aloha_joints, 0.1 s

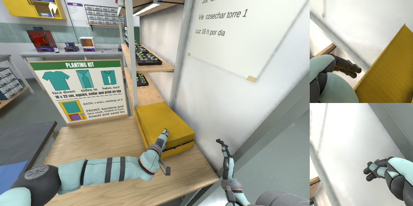R joints -50 -2 15 136 15 22 63, 241 -399 981, 99 15 1, 13 -91 39, 0, tips 25 79 74, 17 93 101, 3 90 105. L joints 78 4 -91 88 4 -61 112, 401 -264 912, 39 -46 -80, -51 61 -60, 81, tips 13 7 103, 17 -89 104, 3 -89 105. Torso joints 259. Base. Head -27 30. Camera 128 -42 1403, 71 -39 -58, -45 -89 5
[1.361, 0.065, -1.582, 1.543, 0.075, -1.058, 1.948, 1.00, 0.013, 0.007, 0.103, 0.017, -0.089, 0.104, 0.003, -0.089, 0.105, -0.870, -0.038, 0.270, 2.373, 0.266, 0.386, 1.104, 0.00, 0.025, 0.079, 0.074, 0.017, 0.093, 0.101, 0.003, 0.090, 0.105, 0.259, 0.000, 0.000, 0.000, -0.469, 0.525]

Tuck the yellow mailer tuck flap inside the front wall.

[1.360, 0.066, -1.582, 1.546, 0.072, -1.059, 1.946, 1.00, 0.010, 0.006, 0.102, 0.017, -0.088, 0.105, 0.004, -0.089, 0.105, -0.869, -0.038, 0.270, 2.373, 0.266, 0.385, 1.104, 0.00, 0.015, -0.011, 0.103, 0.016, 0.089, 0.102, 0.002, 0.089, 0.105, 0.259, 0.000, 0.000, 0.000, -0.468, 0.525]
